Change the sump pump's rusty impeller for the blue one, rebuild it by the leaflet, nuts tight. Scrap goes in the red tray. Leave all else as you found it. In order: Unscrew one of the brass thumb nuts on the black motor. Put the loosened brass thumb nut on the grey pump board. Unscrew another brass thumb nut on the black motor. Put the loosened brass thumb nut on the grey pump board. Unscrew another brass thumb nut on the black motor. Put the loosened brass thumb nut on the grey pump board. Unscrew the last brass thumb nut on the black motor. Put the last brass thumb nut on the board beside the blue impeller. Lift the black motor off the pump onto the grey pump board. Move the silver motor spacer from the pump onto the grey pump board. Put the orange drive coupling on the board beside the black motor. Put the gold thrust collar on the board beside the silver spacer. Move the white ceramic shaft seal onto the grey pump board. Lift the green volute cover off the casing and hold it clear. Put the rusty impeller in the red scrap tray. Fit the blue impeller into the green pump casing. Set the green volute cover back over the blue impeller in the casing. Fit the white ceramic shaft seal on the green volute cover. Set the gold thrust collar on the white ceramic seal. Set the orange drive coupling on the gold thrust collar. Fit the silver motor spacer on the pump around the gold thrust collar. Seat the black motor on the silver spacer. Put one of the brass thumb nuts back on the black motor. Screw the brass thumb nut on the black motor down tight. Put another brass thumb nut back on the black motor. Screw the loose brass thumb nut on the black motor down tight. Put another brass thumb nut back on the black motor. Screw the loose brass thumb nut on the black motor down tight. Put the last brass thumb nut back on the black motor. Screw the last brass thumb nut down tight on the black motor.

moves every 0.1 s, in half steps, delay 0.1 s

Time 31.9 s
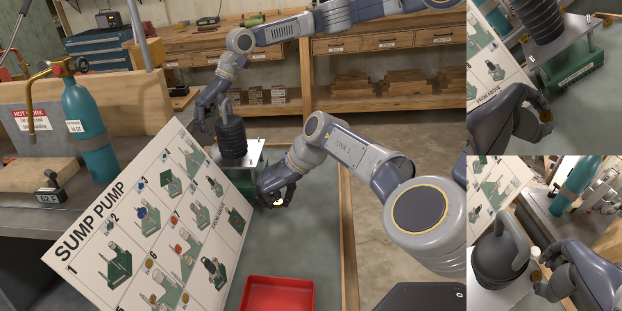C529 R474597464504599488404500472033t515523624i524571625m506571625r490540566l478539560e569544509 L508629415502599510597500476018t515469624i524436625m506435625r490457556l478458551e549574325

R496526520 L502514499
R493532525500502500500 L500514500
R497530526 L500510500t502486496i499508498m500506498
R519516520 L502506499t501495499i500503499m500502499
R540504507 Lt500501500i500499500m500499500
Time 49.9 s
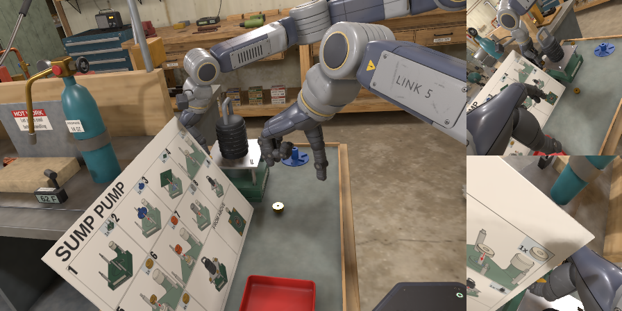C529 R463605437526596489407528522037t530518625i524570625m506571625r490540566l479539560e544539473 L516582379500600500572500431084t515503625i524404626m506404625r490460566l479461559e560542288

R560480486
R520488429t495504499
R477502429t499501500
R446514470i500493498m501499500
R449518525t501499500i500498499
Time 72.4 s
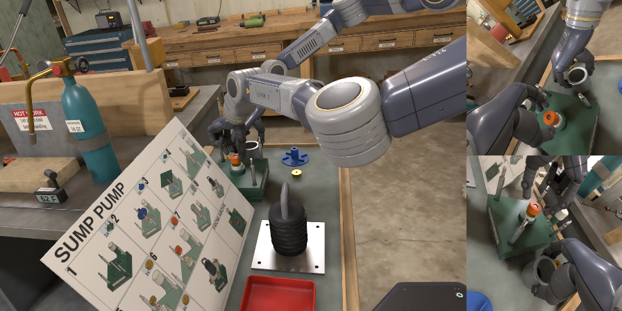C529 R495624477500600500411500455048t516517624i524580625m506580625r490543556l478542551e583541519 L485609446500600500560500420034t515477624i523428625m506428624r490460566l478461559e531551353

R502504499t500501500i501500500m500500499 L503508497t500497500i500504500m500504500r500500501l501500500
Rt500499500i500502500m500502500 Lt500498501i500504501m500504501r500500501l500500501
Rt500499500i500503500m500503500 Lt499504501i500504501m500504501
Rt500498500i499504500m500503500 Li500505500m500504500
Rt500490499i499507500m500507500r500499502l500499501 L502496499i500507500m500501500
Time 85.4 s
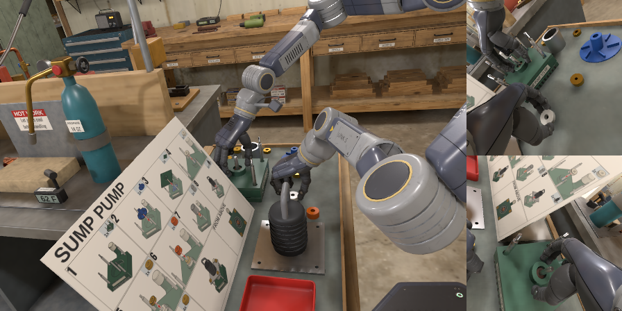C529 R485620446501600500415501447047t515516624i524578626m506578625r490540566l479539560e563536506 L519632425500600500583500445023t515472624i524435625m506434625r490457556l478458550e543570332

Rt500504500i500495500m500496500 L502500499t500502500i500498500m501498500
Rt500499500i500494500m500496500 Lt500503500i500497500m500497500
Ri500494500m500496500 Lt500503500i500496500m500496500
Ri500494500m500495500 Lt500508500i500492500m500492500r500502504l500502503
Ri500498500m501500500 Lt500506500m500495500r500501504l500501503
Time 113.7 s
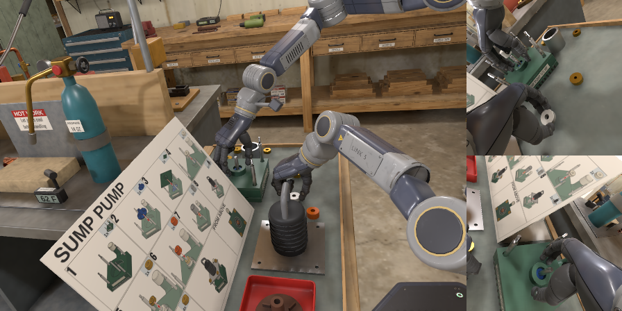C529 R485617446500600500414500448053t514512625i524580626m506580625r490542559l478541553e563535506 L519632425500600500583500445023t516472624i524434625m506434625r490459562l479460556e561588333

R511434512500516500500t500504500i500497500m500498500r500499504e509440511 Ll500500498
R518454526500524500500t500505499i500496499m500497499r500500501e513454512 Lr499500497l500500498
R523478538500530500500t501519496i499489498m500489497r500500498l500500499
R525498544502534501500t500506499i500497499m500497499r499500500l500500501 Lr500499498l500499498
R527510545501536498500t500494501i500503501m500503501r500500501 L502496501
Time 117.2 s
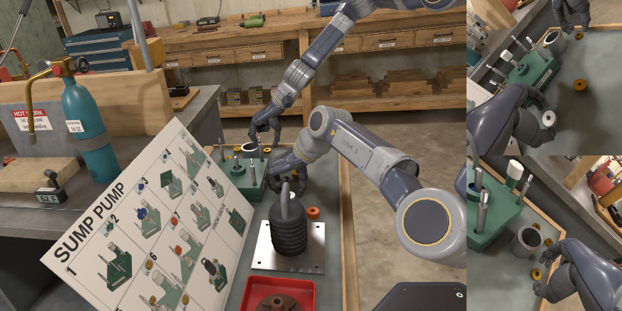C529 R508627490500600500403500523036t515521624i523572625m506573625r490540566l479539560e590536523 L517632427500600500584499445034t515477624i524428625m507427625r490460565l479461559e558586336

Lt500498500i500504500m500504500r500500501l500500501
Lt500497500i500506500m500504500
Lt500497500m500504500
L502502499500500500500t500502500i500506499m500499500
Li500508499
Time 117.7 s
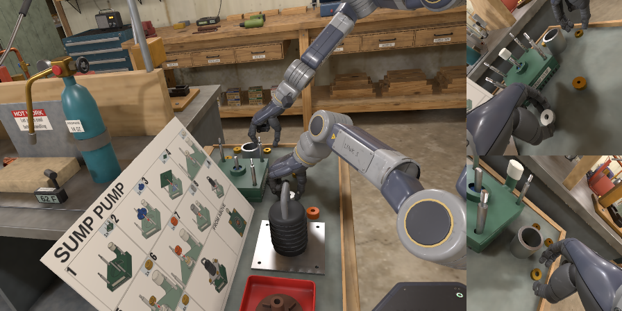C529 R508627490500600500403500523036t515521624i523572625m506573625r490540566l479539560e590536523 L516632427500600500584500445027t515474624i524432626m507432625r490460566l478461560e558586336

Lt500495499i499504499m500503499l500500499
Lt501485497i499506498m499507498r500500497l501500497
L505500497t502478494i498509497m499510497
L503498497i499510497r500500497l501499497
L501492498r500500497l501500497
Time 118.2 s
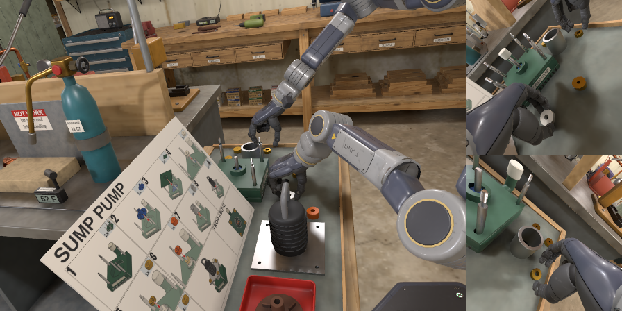C529 R508627490500600500403500523036t515521624i523572625m506573625r490540566l479539560e590536523 L517633427500600500584500445024t515473624i524434625m506433625r490460564l479461558e558587336

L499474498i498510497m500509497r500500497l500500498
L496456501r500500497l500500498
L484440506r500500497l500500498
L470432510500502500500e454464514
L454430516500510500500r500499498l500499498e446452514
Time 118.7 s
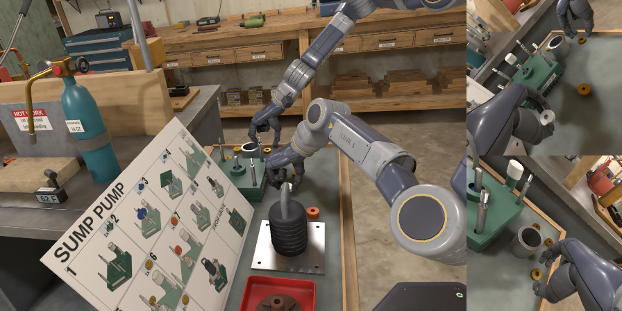C529 R508627490500600500403500523036t515521624i523572625m506573625r490540566l479539560e590536523 L515624428500600500584500445024t515472624i523434625m506433625r490460560l479460554e555584337

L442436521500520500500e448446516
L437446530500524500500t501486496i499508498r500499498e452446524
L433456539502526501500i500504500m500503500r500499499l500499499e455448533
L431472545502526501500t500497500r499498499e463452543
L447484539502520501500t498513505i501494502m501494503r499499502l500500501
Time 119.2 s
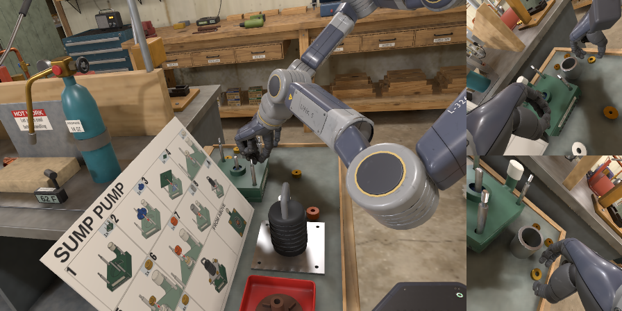C529 R508627490500600500403500523036t515521624i523572625m506573625r490540566l479539560e590536523 L499608436500600500573500431000t517455619i522444623m506442622r490459557l478459552e541570343

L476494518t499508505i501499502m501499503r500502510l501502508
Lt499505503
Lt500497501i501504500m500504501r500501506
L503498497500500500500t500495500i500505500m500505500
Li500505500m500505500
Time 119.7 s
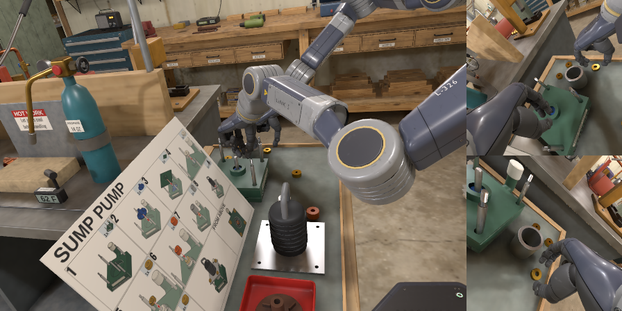C529 R508627490500600500403500523036t515521624i523572625m506573625r490540566l479539560e590536523 L492606441500600500566500425004t515462624i524443625m507442625r490460566l479461559e538565348

L510502493t500508500i500493500m500494500
L540510468500504500500t500518500i500483500m500484500
L568518444500506500500t500522500i500480500m500480500
L578522437500506500500t500515500i500486500
L575530442500506500500e545542438
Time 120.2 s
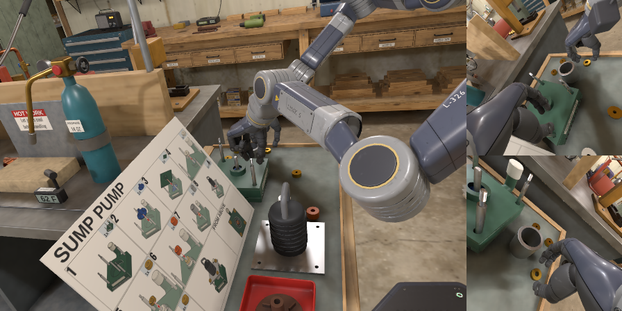C529 R508627490500600500403500523036t515521624i523572625m506573625r490540566l479539560e590536523 L502609433500600500564500423035t515478624i524429626m507428625r490460566l479461559e544573337

L561548453500506500500e548538449
L543562466500506500500e547536466
L523568484e535530485
L508562494498504499500
L501536498
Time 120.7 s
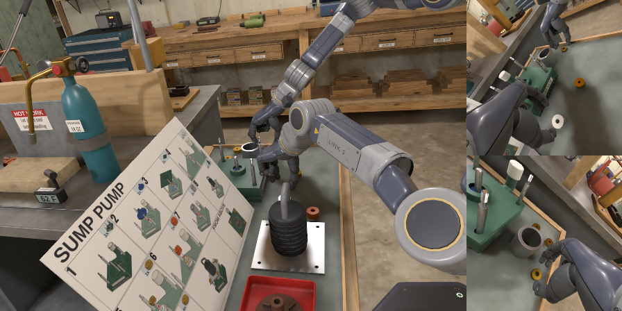C529 R508627490500600500403500523036t515521624i523572625m506573625r490540566l479539560e590536523 L514624424500600500560500420043t515482624i524425626m507424625r490460566l479461559e555582329

L501508498500500500500
hold
hold
L501514498t500499500i500501500m500501500
L501530498
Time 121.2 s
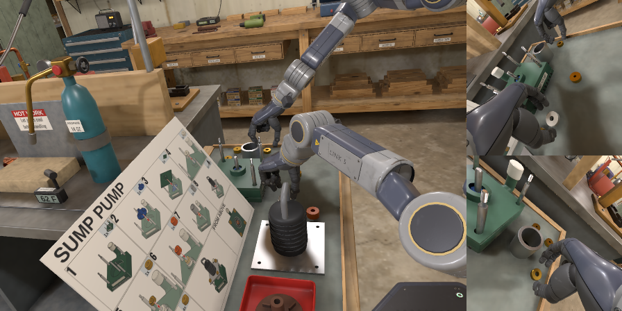C529 R508627490500600500403500523036t515521624i523572625m506573625r490540566l479539560e590536523 L513627424500600500560500420043t515482624i524425626m507424625r490460566l479461559e556583329

L502528499
L502518499t500496500i500505500m500504500
L502510499t500495500i500506500m500505500
Lt500495500i500506500m500505500
Lt500494500i500507500m500505500
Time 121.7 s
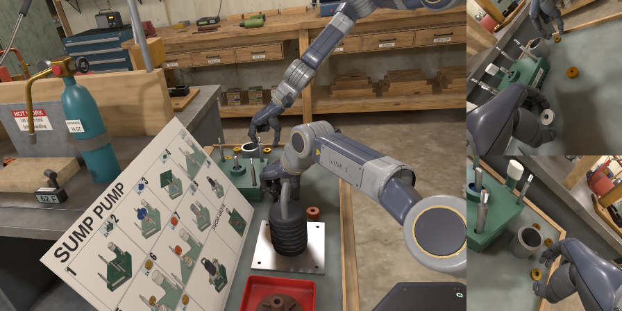C529 R508627490500600500403500523036t515521624i523572625m506573625r490540566l479539560e590536523 L513632424500600500560500420038t515481625i524428626m507428625r490460566l479461559e557584330

Li500507500m500505500
Lt500493500i500507500m500505500
Lt500493500i499509499m500505500
Lt500498500i499509499m500501500
Lt500496499i500505499m499502499
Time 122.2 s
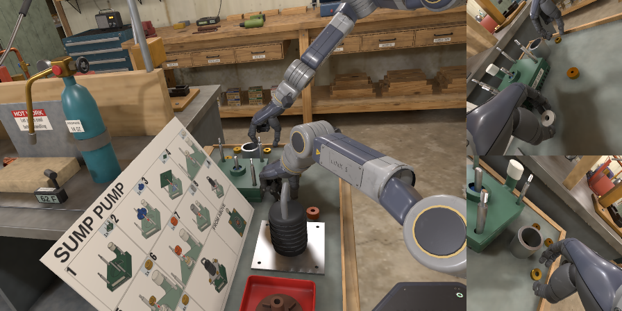C529 R508627490500600500403500523036t515521624i523572625m506573625r490540566l479539560e590536523 L513632424500600500560501420027t515477625i524435626m507435626r490460566l479461559e557584330

Lt501491498i499505498m499504498r500500499
Lt502485496i499507497m499507497r500500497l500500498
Lt502481495i498509497m500508497
Lr500500497l501500497
Lr500500497
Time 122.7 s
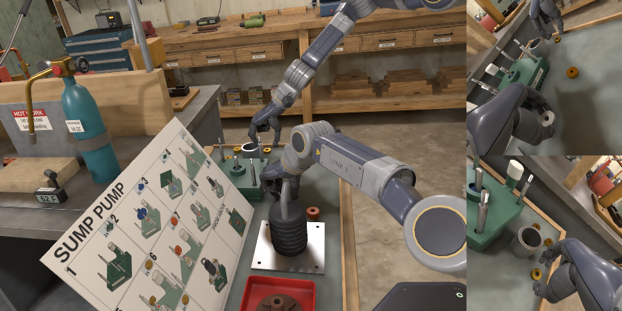C529 R508627490500600500403500523036t515521624i523572625m506573625r490540566l479539560e590536523 L513632424500600500560500420024t515475625i524437626m506436625r490460564l479461558e557584330

Lr500500497l501499498
Lr500500497l500500498
L501502496
L501498496r500499497l500500498
L501494498
L501490498
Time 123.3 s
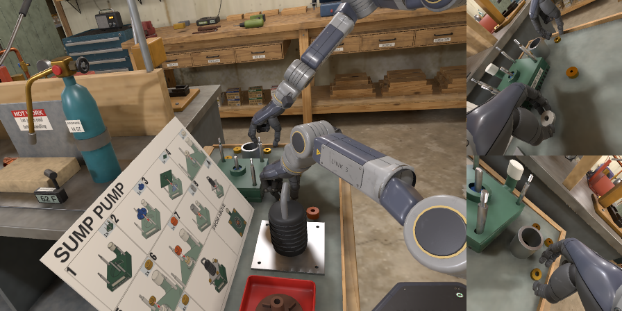C529 R508627490500600500403500523036t515521624i523572625m506573625r490540566l479539560e590536523 L513632424500600500560500420024t515475624i524437626m506435625r490460558l479460553e557584330

L502488499r500499498l500499498
L502486499
L502482499
L502482499r499498499l500499499
L501488498
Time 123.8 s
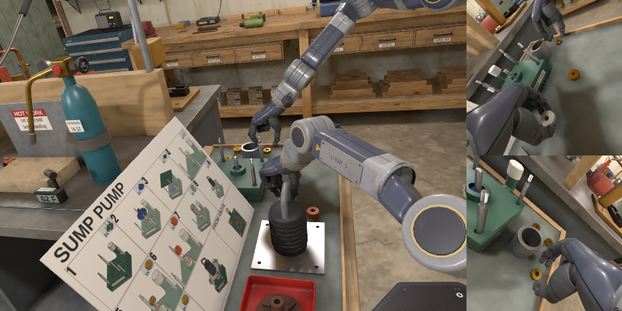C529 R508627490500600500403500523036t515521624i523572625m506573625r490540566l479539560e590536523 L513629424500600500560500420024t515475624i524437626m506435625r490459556l478459551e556583330

hold
hold
hold
L492458506
L482420513e455462512
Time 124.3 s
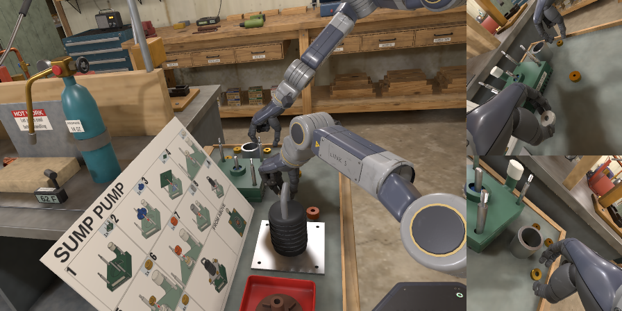C529 R508627490500600500403500523036t515521624i523572625m506573625r490540566l479539560e590536523 L513627424500600500560500420024t515475624i524437626m506435625r490457556l478458551e556583330

L473410523e444450522
L462420531e445448534
L449438542e447448547
L436458550
L430478555
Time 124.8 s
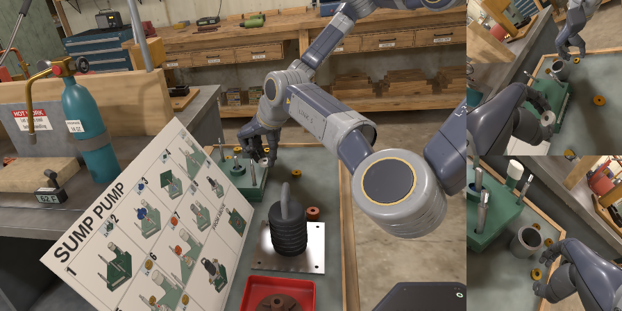C529 R508627490500600500403500523036t515521624i523572625m506573625r490540566l479539560e590536523 L502606433500600500560500420024t515475624i524437626m506435625r490457556l478458551e542571337

L432496556
L441504546
L453506534
L474504518
L493500504
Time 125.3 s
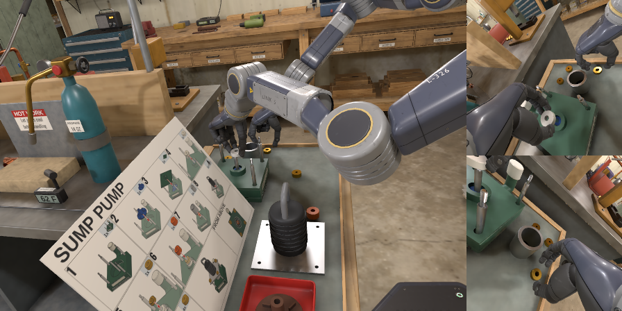C529 R508627490500600500403500523036t515521624i523572625m506573625r490540566l479539560e590536523 L486606447501600500560499420024t515475624i524437626m506435625r490457556l478458551e536561355

hold
hold
hold
hold
L501506496
L501514496
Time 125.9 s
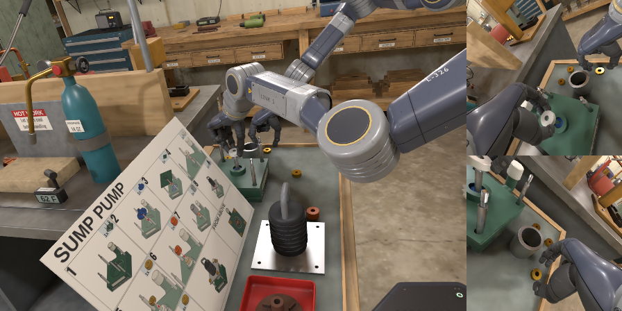C529 R508627490500600500403500523036t515521624i523572625m506573625r490540566l479539560e590536523 L485606447500600500560500420024t515475624i524437626m506435625r490457556l478458551e536561356

L501512496
L501506498
L501506498
L502506499
hold
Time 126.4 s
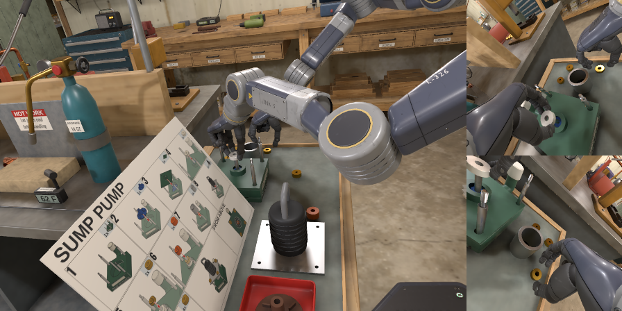C529 R508627490500600500403500523036t515521624i523572625m506573625r490540566l479539560e590536523 L485609447500600500560500420024t515475624i524437626m506435625r490457556l478458551e537562356

hold
hold
L503504497t502473491i498514495m499512495r500500501l501500501
L503506497t504461484i497520492m499518492
L501508496t505459482i496522492m499520491
L501512496i496521492
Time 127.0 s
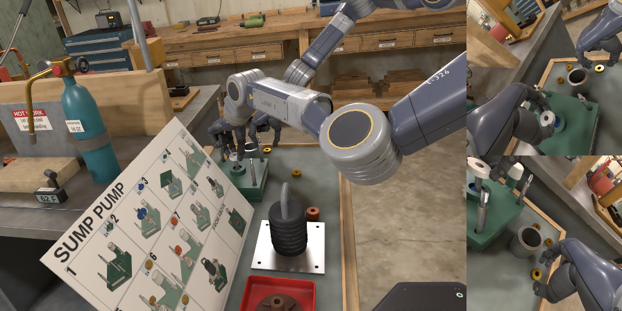C529 R508627490500600500403500523036t515521624i523572625m506573625r490540566l479539560e590536523 L485609447500600500560500420023t514474624i524438625m506436625r490457556l478458551e537562356

L501518496r500500499
L501524496l500500499
L501530496e502504501
L501530496
L499528496
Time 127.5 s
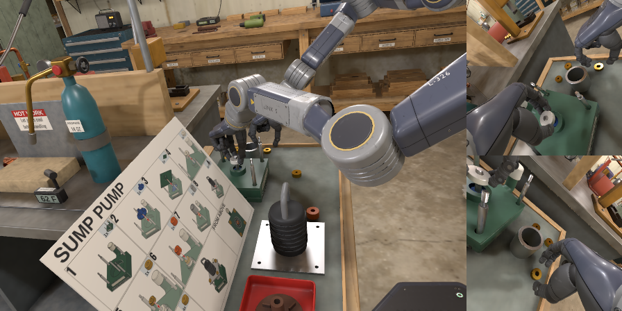C529 R508627490500600500403500523036t515521624i523572625m506573625r490540566l479539560e590536523 L485613447500600500560500420022t514474624i523438626m506436625r490457556l478458551e537563356

L502528494
hold
L501512496
hold
hold
L501504496t504465486i498518493m500516493r500499500
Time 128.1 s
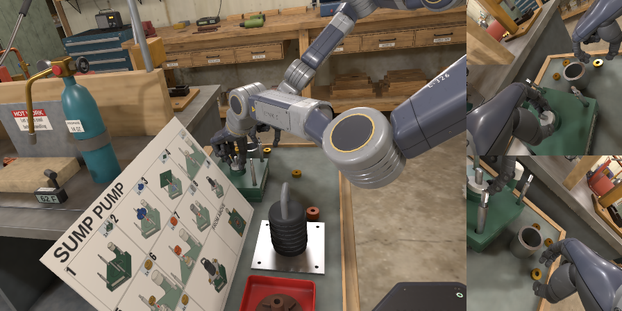C529 R508627490500600500403500523036t515521624i523572625m506573625r490540566l479539560e590536523 L485616447500600500560501420022t514474624i523438626m506436625r490457556l478458551e538564357

L501502496t503475492i498512496m500511496
L501500496t501491498i499504499m500504499r499500500
Lt500501500i499499500m499500500r500501500
Lt500502500i499498500m499498500
Lt500502500i499497500m499497500
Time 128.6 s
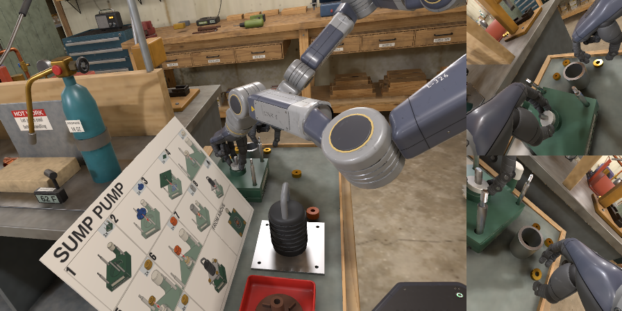C529 R508627490500600500403500523036t515521624i523572625m506573625r490540566l479539560e590536523 L485616447500600500560500420025t514476625i524437626m506435626r490457556l478458551e538564357

Lt500503500i499496500m500496500
Lt501502500i500494500m500495500r500501504l501502502
Lt501500500m501498500l501502505
Lt501498500i501498500r500501507l500501504
L502494499r500501505l500501503
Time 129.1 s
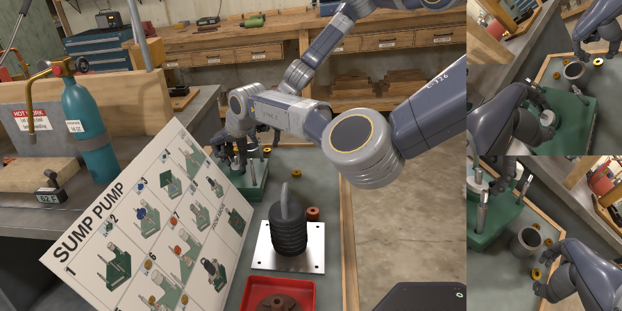C529 R508627490500600500403500523036t515521624i523572625m506573625r490540566l479539560e590536523 L485617447500600500560500420034t514478624i523429626m506429625r490459560l479460554e538564357

L502490499i500501499r500501505l500500503
L504480495504500501500r500500502l500500503
L504472493505500504500r500500502l500500503
L504480493t500499500
Ll501500501
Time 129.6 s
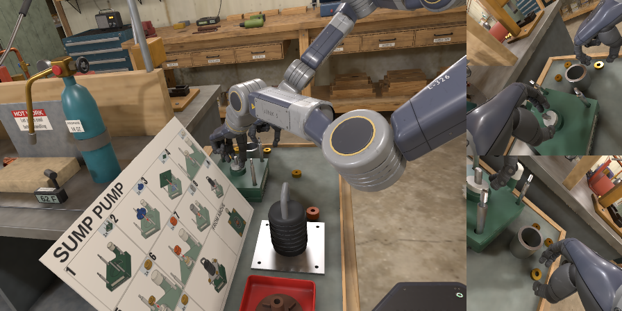C529 R508627490500600500403500523036t515521624i523572625m506573625r490540566l479539560e590536523 L485612446498600502560503420032t515477624i524430625m506430625r490460566l478461559e538564354

hold
Lt500496500i500503500m500505500
Lt500495500i500504500
Lt500495500i500504500m500506500
Lt500495500i500504500m500505500
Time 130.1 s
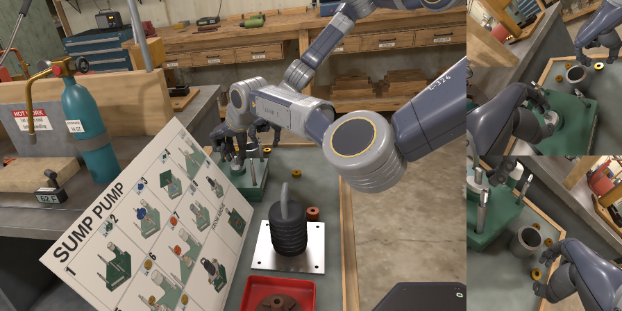C529 R508627490500600500403500523036t515521624i523572625m506573625r490540566l479539560e590536523 L485612446498600502560503420023t515472624i524434625m506434626r490460566l479461559e538564354

Li500504500
Lt500497499i500501500m500502499
Lt501492498i500503499m500504498r500500498l500500499
L502500499t500500501i500501500m500499500r499500500l500500501
L502504499t500502501m500499501r500500501l500500501
L503510497m500498501r500500501
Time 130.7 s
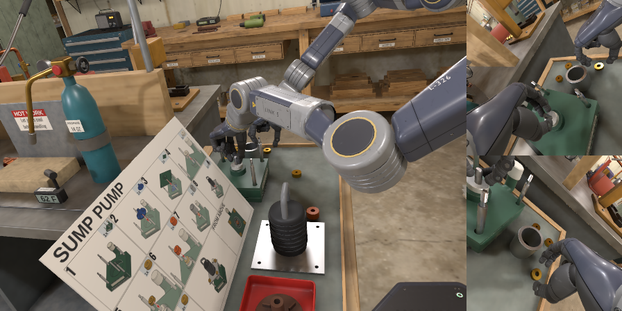C529 R508627490500600500403500523036t515521624i523572625m506573625r490540566l479539560e590536523 L485612446498600502560503420012t515466624i524438625m506439625r490460566l479461559e538565354

L503514497
L501516496
L503516497
L503516497
hold
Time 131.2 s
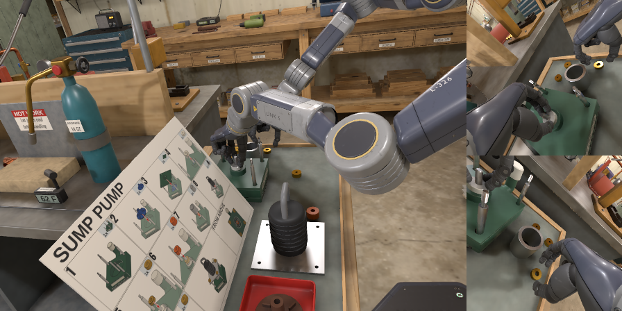C529 R508627490500600500403500523036t515521624i523572625m506573625r490540566l479539560e590536523 L485614446498600503560504420015t515468625i524438625m506439624r490460566l479461560e538566354

Lm500498502
hold
hold
L504518495501500504500
L505518495502500509500m500497502
L502518492506500500500t500499499m500496503
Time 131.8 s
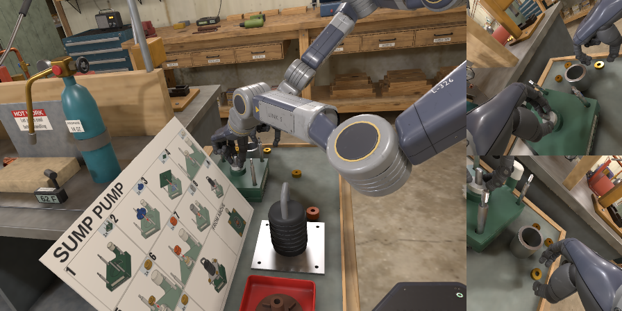C529 R508627490500600500403500523036t515521624i523572625m506573625r490540566l479539560e590536523 L485615446495600504559506420015t515469625i524438625m506440624r490460566l479461560e539566354

L500518494508500488500m500496503
L497518495498500485500
L499518498487500486500m500497502
L502518499482500497500t501494498i500502499m500501500r500500498l500500499
L505518497485500508500t501489497i499505498m500503499r500500497l500500497e495488511
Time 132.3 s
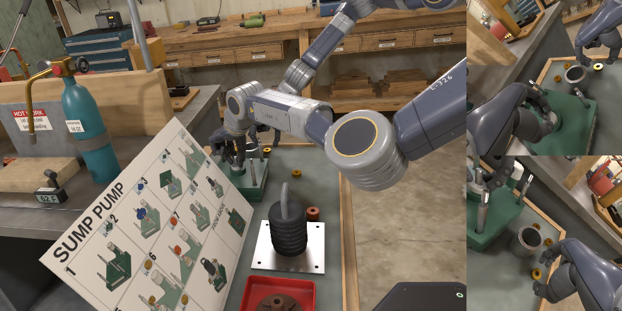C529 R508627490500600500403500523036t515521624i523572625m506573625r490540566l479539560e590536523 L485615447501600501559500420014t515469624i524439625m506441623r490460566l479461560e538564357

L507516491497500510500t501486496i499506498m500503499r500500497l501500497
L505516491509500507500i499504499r500500497l501499497
L502516492511500499500m500501500r500500497
L500516494508500494500r500500497l500500498
L499512498502500494500r500500497l500500498
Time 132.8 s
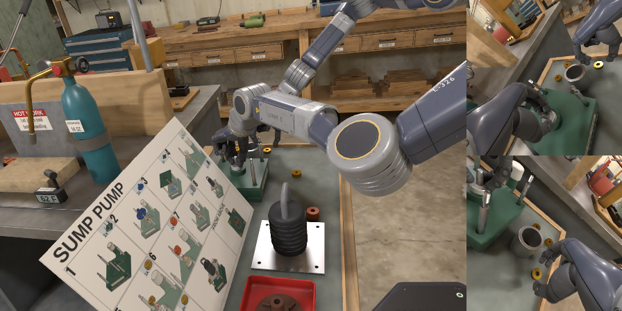C529 R508627489500600500403500523036t515521624i523572625m506573625r490540566l479539560e590536523 L486615446498600505559506420010t515465623i523438625m506443623r490460561l479460555e538566353

L501508498494500498500
L501498498t501494499i499504499m500499501r500499500l501500500
L501484496t501502501i500499500m500493502r500499503l500500502
L504458495500498500500t500515501i500488500m500483502r500501504l500501506
L513440491500496500500t500516501i500487500m500484501l500501505
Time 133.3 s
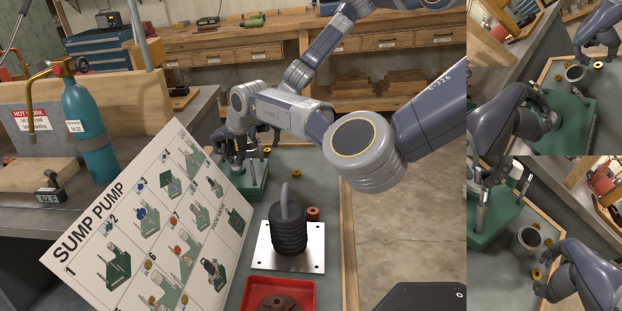C529 R508627490501600500403501523036t515521624i523572625m506573625r490540566l479539560e590536523 L485611446499600502560503420019t515469624i523435625m506435625r490460562l479460557e537564353

L542450477500492500500r500500502
L571472462500488500500r500500502e508516450
L583496449498486499500e520530443
L583516440499484498500r500500502e532542445
L579528435499484498500r500499501e541548443
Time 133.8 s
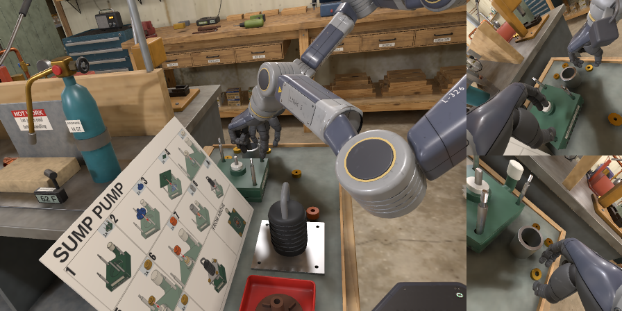C529 R508627490500600500403500523036t515521624i523572625m506573625r490540566l479539560e590536523 L502605435498600502569503427040t515481624i523425625m506425625r490461565l479461560e541570340

L574534430499484498500e549550443
L569534426499484498500e559550444
L567536423498484499500e568548444
L565542425496484499500e577546447
L559546430497486497500e583542451
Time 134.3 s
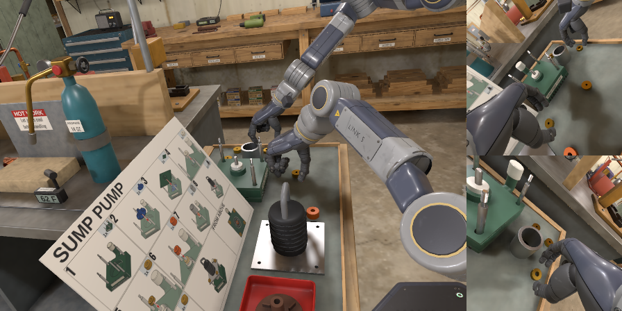C529 R508627490500600500403500523036t515521624i523572625m506573625r490540566l479539560e590536523 L521615416499600501579502439041t515481624i523425625m506425625r490460566l479461560e559583324

L544554448499488498500e574532465
L526558468499490498500e556522478
L513540485
hold
hold
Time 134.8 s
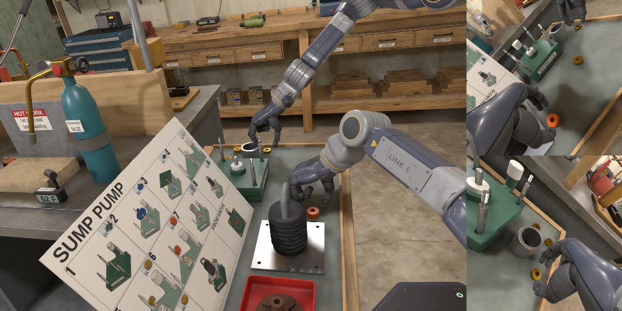C529 R508627490500600500403500523036t515521624i523572625m506573625r490540566l479539560e590536523 L527626408500600500583500445041t515481624i523425625m506425625r490460566l479461560e572589318

hold
R502514499
R502528499t500505500i500498500m500498500r500500499l500500499
R501526498t500500501i501500500m500501500r499500500l501500500
R501516498t500504500i500497500m500498500r500500499l500500499
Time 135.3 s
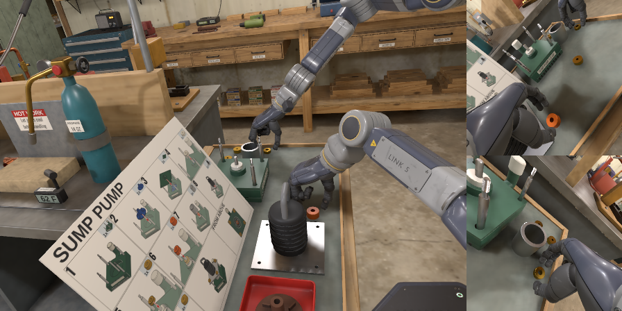C529 R508631490501600500403501523033t515524624i523571625m506572625r490540566l479539559e590539522 L527626408500600500583500445041t515481624i523425625m506425625r490460566l479461560e572589319

R501508498t500502500i500497500m500497500r500500501l500500501
R502506499t500505500i500495500m500496500
Ri500494500m500496501
Rt500506500i500494500m500496501
Rt500507500i500493500m500495500l500500499
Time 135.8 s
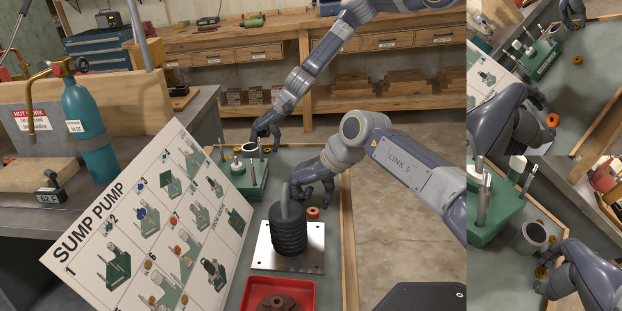C529 R508632490500600500403500523029t515524625i524568626m506567626r490540566l479539560e590541522 L527626408500600500583500445041t515481624i523425625m506425625r490460566l479461560e572589319

Rt500508499i500493499m500494499
Rt500510499i500491499m500494500
Rt500509499i499491499m500495500
Rt501503499i499494500m500501500
Rt501508498i499498499m500497498r500500499
